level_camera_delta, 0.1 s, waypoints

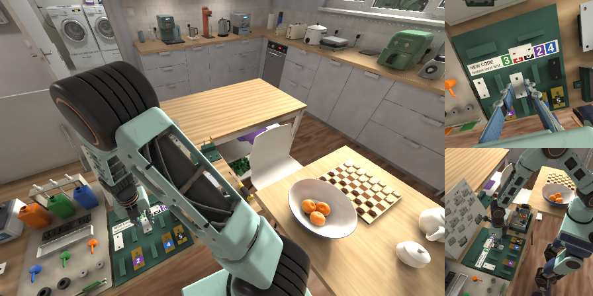R -305 696 308, -1 100 0, 88 1 48, 29. Base. Camera 771, 0 69 73, 100 0 0

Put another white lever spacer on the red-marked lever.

R514485505499500499472 B500500500
